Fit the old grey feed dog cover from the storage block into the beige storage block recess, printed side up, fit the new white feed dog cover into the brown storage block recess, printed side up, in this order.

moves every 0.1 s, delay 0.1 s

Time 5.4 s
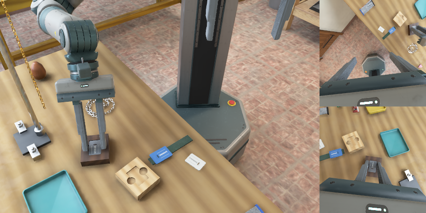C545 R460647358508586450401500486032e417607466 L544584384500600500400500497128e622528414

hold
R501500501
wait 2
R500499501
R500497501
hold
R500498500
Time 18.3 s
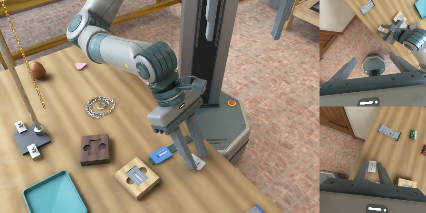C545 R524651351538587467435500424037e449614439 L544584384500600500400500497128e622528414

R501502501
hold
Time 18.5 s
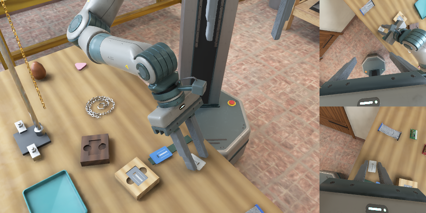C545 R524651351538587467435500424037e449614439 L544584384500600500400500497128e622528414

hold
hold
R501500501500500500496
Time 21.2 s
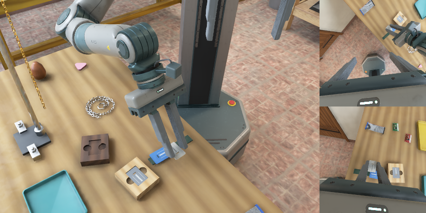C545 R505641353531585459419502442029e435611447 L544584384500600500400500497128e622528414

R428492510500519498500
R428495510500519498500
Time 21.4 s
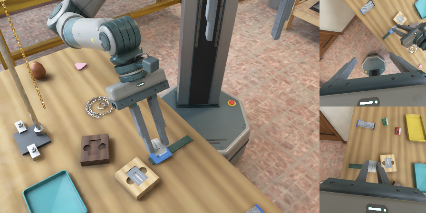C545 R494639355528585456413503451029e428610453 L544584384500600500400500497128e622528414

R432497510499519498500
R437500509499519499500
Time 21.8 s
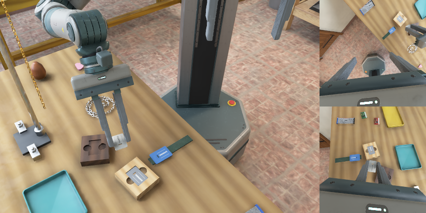C545 R472639357520584450405505470029e419608463 L544584384500600500400500497128e622528414

R466506505499513500500
R478508504499510500500
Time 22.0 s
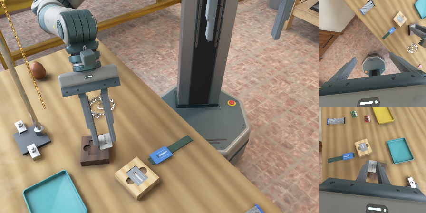C545 R464640358516584448402506479029e416607466 L544584384500600500400500497128e623528414

R487508503
R495508502
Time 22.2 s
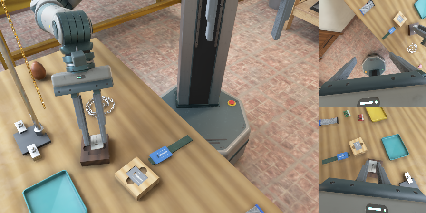C545 R461641358513584447401506484029e416608468 L544584384500600500400500497128e623528414

R499507501
R501506501
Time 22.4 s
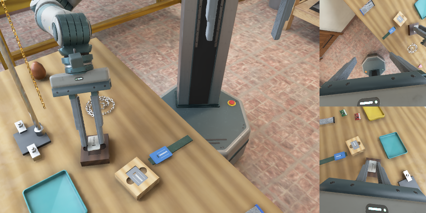C545 R460643358513584447401506486029e416608469 L544584384500600500400500497128e622528414

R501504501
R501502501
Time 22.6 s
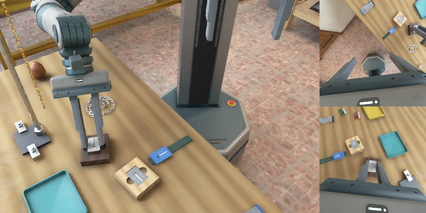C545 R460644358513584447401506486029e416609469 L544584384500600500400500497128e622528414

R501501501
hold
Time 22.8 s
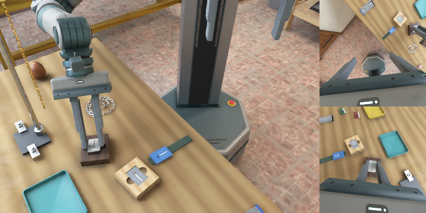C545 R460644358513584447401506486029e416609469 L544584384500600500400500497128e622528414

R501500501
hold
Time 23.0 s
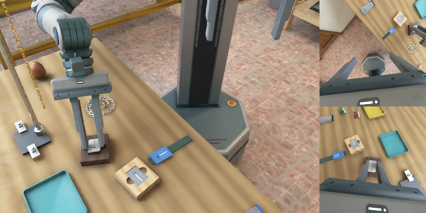C545 R460645358513584447401506486029e416609469 L544584384500600500400500497128e622528414

hold
hold
hold
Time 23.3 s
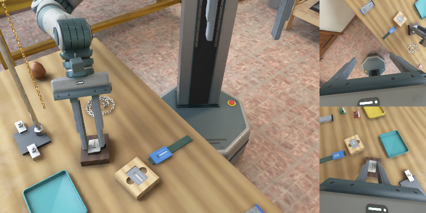C545 R460645358513584447401506486029e416609469 L544584384500600500400500497128e622528414

R501499501503500500500
R501499501506500501500
R501499500509500501500
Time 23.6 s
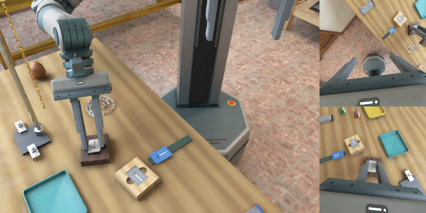C545 R460645358513584448401506486029e416609468 L544584384500600500400500497128e622528414

R501499501509500502500
R501499501507500501500
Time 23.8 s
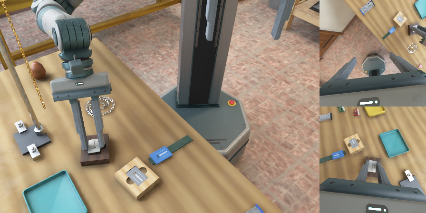C545 R460645358512587452401506486029e418608465 L544584384500600500400500497128e622528414

hold
hold
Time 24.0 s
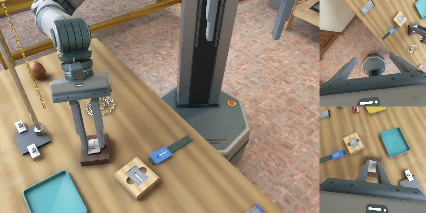C545 R460645358511589455401506486029e418607463 L544584384500600500400500497128e622528414

hold
R501498501
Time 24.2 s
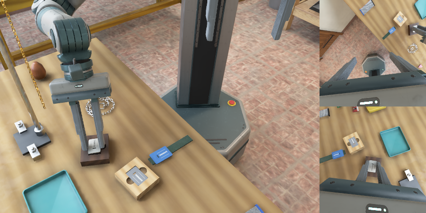C545 R460645358511589456401506486029e418607463 L544584384500600500400500497128e622528414

hold
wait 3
R501500501
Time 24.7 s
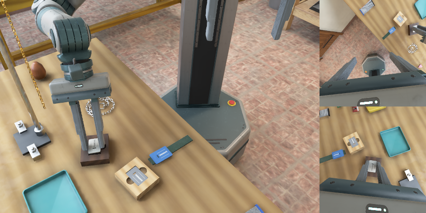C545 R460645358511589456401506486029e419607463 L544584384500600500400500497128e622528414

R501502500
R501503500
R501503501
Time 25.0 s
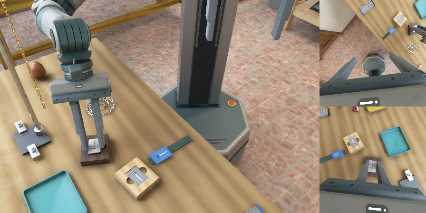C545 R460646358511589456401506486029e419607463 L544584384500600500400500497128e622528414

hold
R500500502500500501500
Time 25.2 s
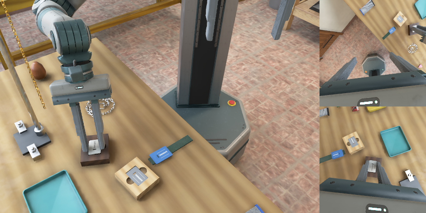C545 R460646358511589456401506486029e419608463 L544584384500600500400500497128e622528414

R500500502501500503500
R500501502502500504500
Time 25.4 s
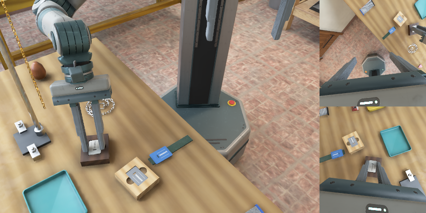C545 R460647358511589456401505486029e419608463 L544584384500600500400500497128e622528414

R501501501503500505500
R501501501503500505500
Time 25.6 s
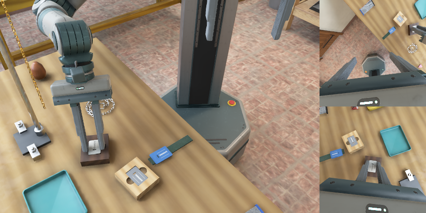C545 R460647358509590457401503486029e419607462 L544584384500600500400500497128e622528414

R501501501503500504500
R501501501
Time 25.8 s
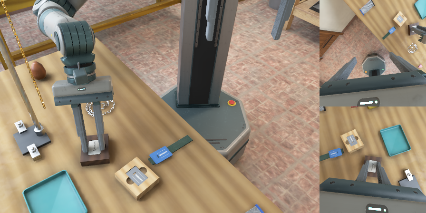C545 R460647358506591459401501486029e420607460 L544584384500600500400500497128e622528414

hold
hold
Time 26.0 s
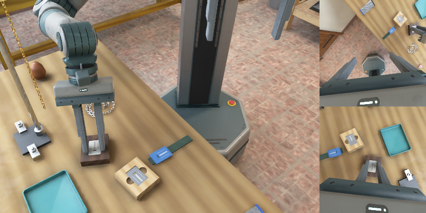C545 R460647358505592460401500486029e421607460 L544584384500600500400500497128e622528414

hold
R501499501
R501498501
hold
R501498501500500500510
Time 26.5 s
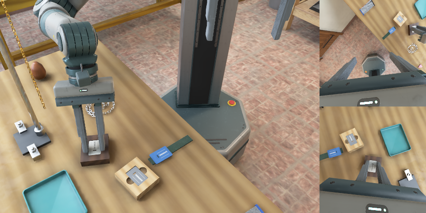C545 R460647358505592460401500486029e421607460 L544584384500600500400500497128e622528414

R501498501499500500503
hold
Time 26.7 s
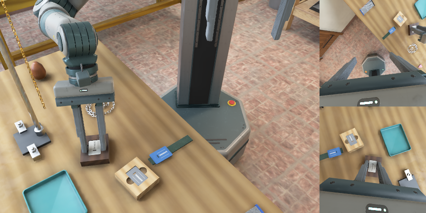C545 R460647358505592460401500486032e421607460 L544584384500600500400500497128e622528414

R501498501
R501496501
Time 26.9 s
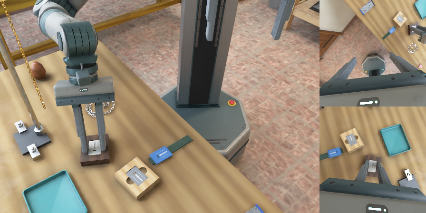C545 R460647358505591460401500486032e421607460 L544584384500600500400500497128e622528414

R501493501
R501491501
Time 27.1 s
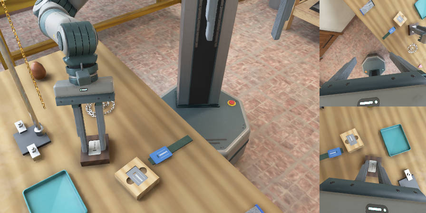C545 R460647358505591460401500486032e420607460 L544584384500600500400500497128e622528414

R501492501
R501494501
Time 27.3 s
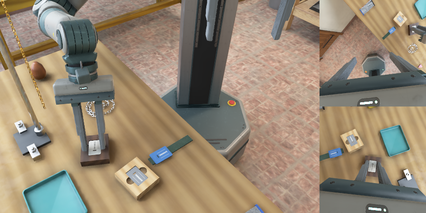C545 R460645358505591460401500486032e420606460 L544584384500600500400500497128e622528414

R501496501
hold
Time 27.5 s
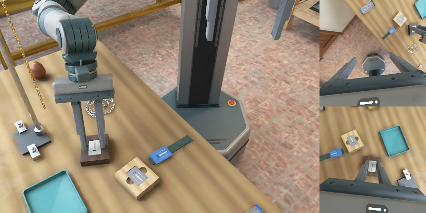C545 R460645358505591460401500486032e420606459 L544584384500600500400500497128e622528414

hold
hold
R501492501
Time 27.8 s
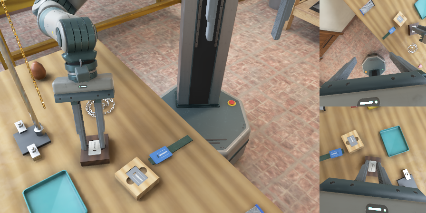C545 R460645358505591460401500486032e420606459 L544584384500600500400500497128e622528414

R501484501500500500518
R501471499
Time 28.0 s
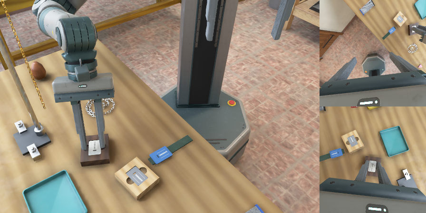C545 R460643358505591459401500486049e420606459 L544584384500600500400500497128e622528414

R501462498500500500531
R501454496
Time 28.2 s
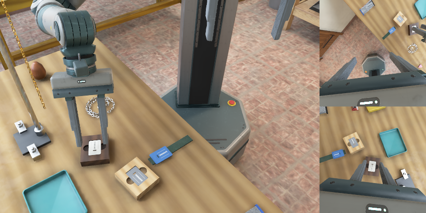C545 R460638358505591459401500486079e420603457 L544584384500600500400500497128e622528414

R502452495
R502455493
